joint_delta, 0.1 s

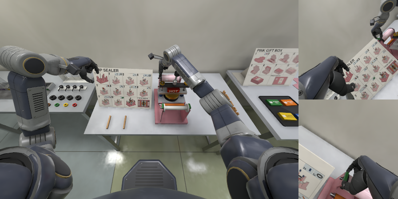R joints 11 71 -54 53 37 -71 35, 705 -77 957, 0 10 -99, 100 -1 0, 16, tips 16 24 124, 15 66 125, 7 45 63, -10 43 56, -22 42 51. L joints 55 60 -36 112 56 -95 8, 500 271 1097, 25 -7 -97, -93 25 -26, 25, tips 15 -19 124, 15 -75 126, 6 -43 74, -10 -40 66, -21 -39 59. Torso joints 560. Base. Head 0 52. Camera 109 1 1414, 61 0 -79, 0 -100 0

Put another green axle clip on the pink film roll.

R502493499501496506500485t500510498i501489497m500500500r500500500l500500500 Lt500500500i500500500m500500500r500500500l501501500 B500500500 E499499
